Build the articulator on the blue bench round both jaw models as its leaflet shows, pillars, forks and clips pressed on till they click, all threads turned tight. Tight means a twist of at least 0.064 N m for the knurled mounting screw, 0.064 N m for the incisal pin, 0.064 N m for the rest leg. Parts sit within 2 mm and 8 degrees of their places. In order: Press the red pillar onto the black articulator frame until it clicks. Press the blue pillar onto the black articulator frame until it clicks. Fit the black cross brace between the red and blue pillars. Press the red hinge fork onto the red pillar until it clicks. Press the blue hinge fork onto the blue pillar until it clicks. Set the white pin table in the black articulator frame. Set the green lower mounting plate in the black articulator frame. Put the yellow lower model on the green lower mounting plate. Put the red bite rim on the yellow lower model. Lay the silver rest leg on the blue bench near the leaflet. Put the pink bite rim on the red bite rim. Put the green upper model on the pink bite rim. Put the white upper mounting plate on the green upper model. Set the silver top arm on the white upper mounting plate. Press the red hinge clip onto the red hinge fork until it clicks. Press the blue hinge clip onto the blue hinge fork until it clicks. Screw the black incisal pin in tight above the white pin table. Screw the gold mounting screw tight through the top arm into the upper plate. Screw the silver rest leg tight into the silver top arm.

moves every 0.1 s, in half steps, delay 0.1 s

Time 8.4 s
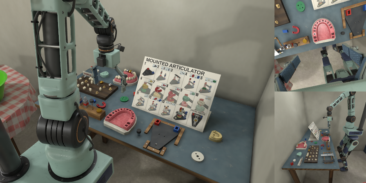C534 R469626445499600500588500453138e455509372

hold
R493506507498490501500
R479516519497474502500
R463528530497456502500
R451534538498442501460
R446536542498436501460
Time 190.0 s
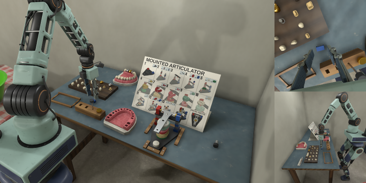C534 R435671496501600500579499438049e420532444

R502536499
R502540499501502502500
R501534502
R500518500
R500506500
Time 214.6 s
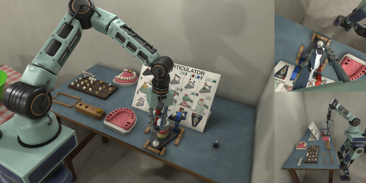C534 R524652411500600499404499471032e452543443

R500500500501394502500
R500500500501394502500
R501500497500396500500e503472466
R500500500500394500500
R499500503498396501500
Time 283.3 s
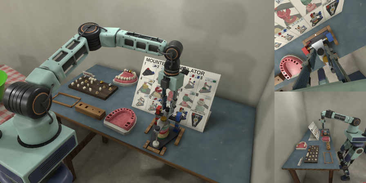C534 R538647436501600500580499440032e452570458

R500500500498388501500e503478491
R500500500500386500500
R500500500500412500500e502482492
R500498500500458500500
hold
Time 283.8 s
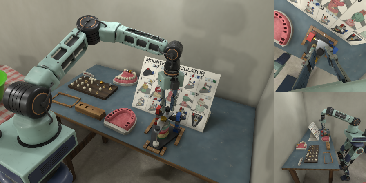C534 R538647436501600501595499531032e453563455

hold
R500500500500500500485
hold
hold
hold
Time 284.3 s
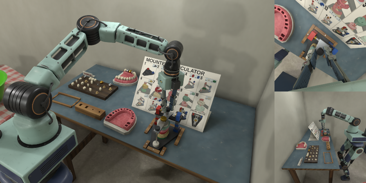C534 R538647436501600501591499541022e453563455

hold
hold
R500500500500508500500
R500500500500550500500
R500500500500594500500e498524511
R500500500500614500500
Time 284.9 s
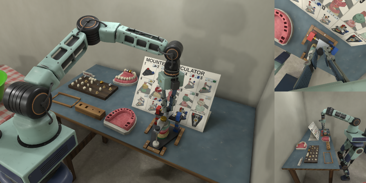C534 R538647436501600501597499526021e453564456

R500500500500616500500e496528512
R500500500502614499500e498528511
R500500500502618499500
R500500500500618500500e498524508
R500500500500618500500e501530509
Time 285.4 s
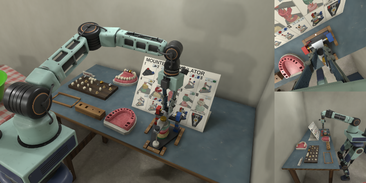C534 R538647436501600500567500426021e452571459

R500500500499616498500
R499500498499616498500e502522506
R499500498500618500500
R500500500500616500500e502520503
R500500500499616498500
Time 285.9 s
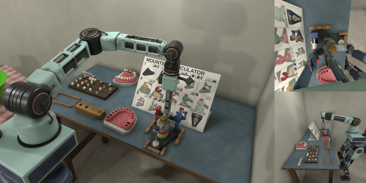C534 R538647436500600499462500407021e453577460

R500500500499616498500e502520503
R500500500502618499500
R500500500502616499500e501514502
R500500500499616498500
R500500500499618498500e499514503
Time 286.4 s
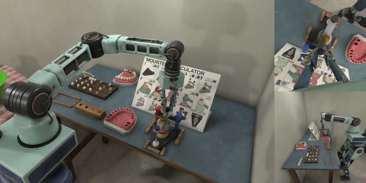C534 R537647436499600500400499492021e454582461

R500500500501618497500e499514503
R500500500501618497500e499514503
R502500499501618497500e501512502
R502500499499616498500e503512501
R500500500500602500500
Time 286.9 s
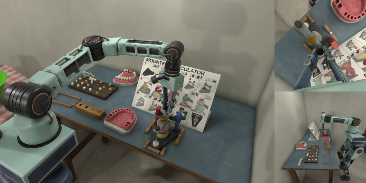C534 R537647436499600500439499580021e455585461

R500500500500580500500e497508502
R500500500499548498500
R500500500500518500500
hold
hold
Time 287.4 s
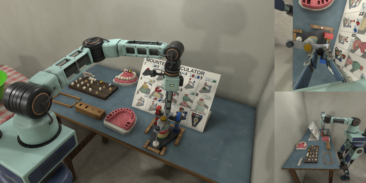C534 R538647436499600501507499600021e455587461

R500500500500500500511
hold
hold
hold
R500500500500492500500
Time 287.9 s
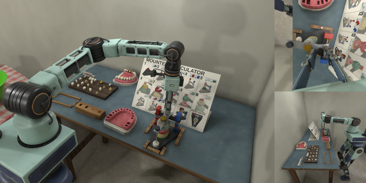C534 R538647436499600501508499600032e455586461

R500500500500450500500e500500500
R500500500500408500500
R501500502498388501500e497490499
R501498502498384501500e496492501
R498500501500384500500e496490501
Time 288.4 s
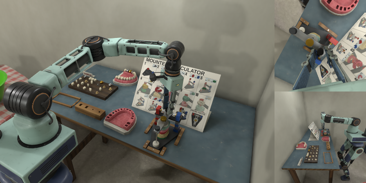C534 R538647436499600501462499593032e455585461

R498500501501386502500e497490499
R501500502498384501500
R503500501500384500500e497488499
R498500501501386502500
R500500500498384501500e497490499
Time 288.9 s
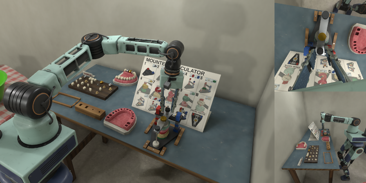C534 R538647436499600499400499497032e454582461

R500500500498386501500
R500500500500384500500e499488498
R500498500500386500500
R500500500498384501500e496484498
R500500500498386501500e498484497
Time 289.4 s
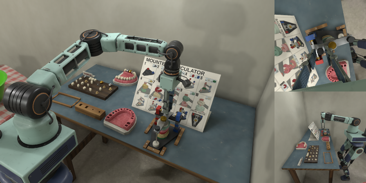C534 R538647436500600499457499410032e453578460

R502500499498386501500e499482496
R500500500500386500500e499480496
R500500500501384502500
R500500500498386501500e500478493
R500500500498386501500e500482493
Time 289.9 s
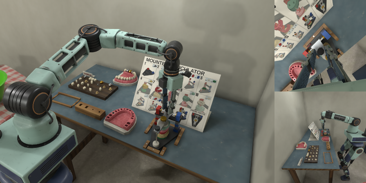C534 R538647436501600500552499414032e452572459

R498500501498386501500e500480493
R500498500500386500500
R500500500500384500500e502474489
R500500500500392500500
R500500500500436500500
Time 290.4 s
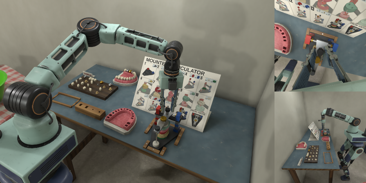C534 R538647436501600501598499518032e453565456

R502498499498478501500e502500499
R500500500
hold
hold
hold
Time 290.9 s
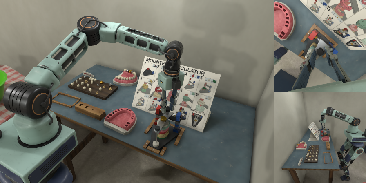C534 R538647436500600501589500546032e453564455

R500500500500500500485
hold
hold
hold
hold
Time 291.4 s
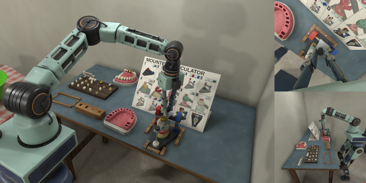C534 R538647436500600501589500546021e453564455

hold
R500500500502528499500
R500500500502574499500e497518509
R500500500500604500500
R501500502500616500500e499530513
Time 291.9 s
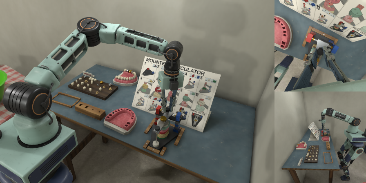C534 R538647436501600501599499511021e453565456

R500500500499618498500
R500500500499616498500e498528511
R500500500502618499500
R500500500502616499500e500524507
R500500500499618498500
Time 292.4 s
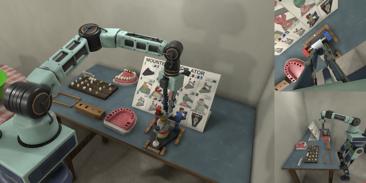C534 R538647436501600500553500415021e453572459

R500500500499616498500e502524506
R499500498499616498500
R499500498500616500500e501520504
R498500501500618500500
R500500500499616498500e502518503
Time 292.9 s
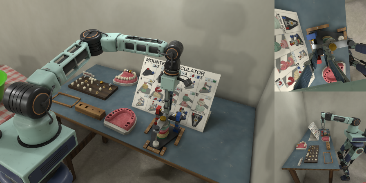C534 R538647436500600499448499415021e453578460

R500500500499618498500
R500500500499616498500e506518501
R500500500502616499500
R500500500501616497500e501512502
R500500500501618497500e499514503
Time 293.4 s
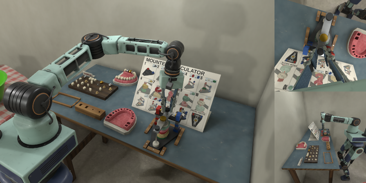C534 R537647436499600499400499509021e454582461

R500500500501618497500e499514503
R502500499502618499500e503512501
R502500499500616500500
R500500500499616498500e501512502
R500500500499612498500
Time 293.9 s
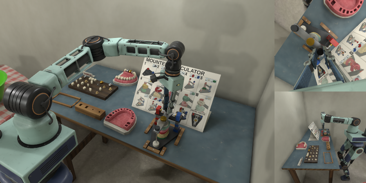C534 R538647436498600501454499589021e455585461

R500500500499584498500e497506502
R500500500500540500500
R500500500
hold
hold
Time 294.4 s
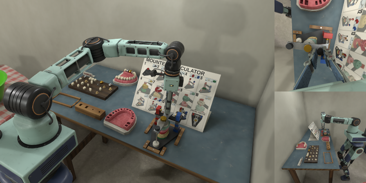C534 R538647436499600501512499599021e455586461

R500500500499500498511
hold
hold
hold
R500500500501474502500e502500499
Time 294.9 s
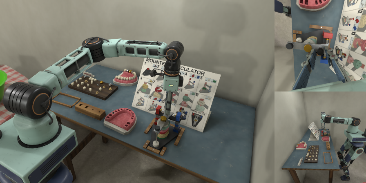C534 R538647436500600501512499599032e454587461

R500500500499428503500
R500500500498396501500e502494499
R501500502500386500500e500498500
R499500503500386500500
R500500500500386500500e497488499
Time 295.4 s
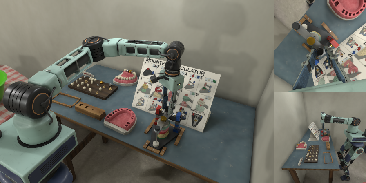C534 R538647436499600500437499578032e455586461

R500500500498388501500e502494499
R501500502498386501500
R501500502500386500500e497488499
R500500500501386502500
R500500500498386501500e497490499
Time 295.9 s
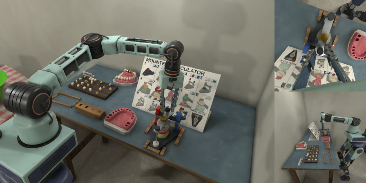C534 R538647436500600499400500492032e454582461

R500500500498386501500
R498500501498388501500e497488499
R500498500500386500500
R500500500500388500500e496484498
R499500498498388501500e501490497
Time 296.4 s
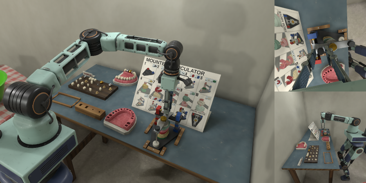C534 R538647436501600499471500404032e453578461

R500500500498386501500
R500500500498384501500e501478494
R502500499498384501500e501482494
R502500499498386501500e503482493
R500500500501388502500
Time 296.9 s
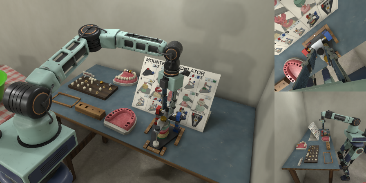C534 R538647436501600500563499423032e452573459

R498500501501386502500e500474490
R500500500500386500500e500480493
R500500500497386499500
R500498500498412501500e502482492
R500498500500456500500
